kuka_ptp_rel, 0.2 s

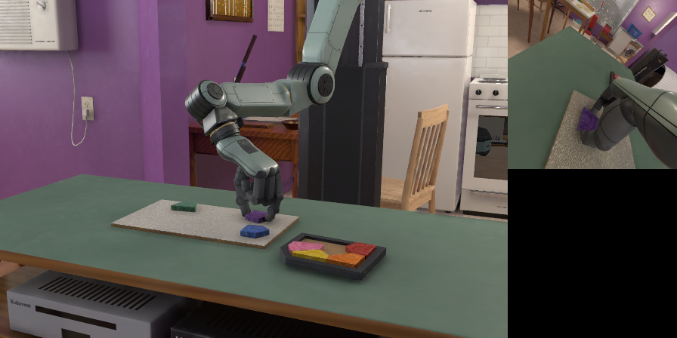R joints 45 20 74 37 -99 -95, 497 -255 27, 0 0 -100, 58 81 0, 24, tips 19 25 148, 20 85 150, 8 52 85, -13 48 76. Torso joints 748. Base. Camera 1691 -251 389, -98 -1 -22, -1 100 0

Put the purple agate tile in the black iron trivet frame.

PTP_REL {A1 0.01, A2 -0.02, A3 1.12, A4 0.11, A5 -0.89, A6 0.67}
GRIP(9.2)
SET_thumb({thumb_x 0.8, thumb_y 1.2, thumb_z 0.6})
SET_index({index_x 0.1, index_y -1.1, index_z 0.5})
SET_middle({middle_x 0.0, middle_y 0.0, middle_z -2.7})
SET_ring({ring_x 0.0, ring_y 0.0, ring_z -1.8})
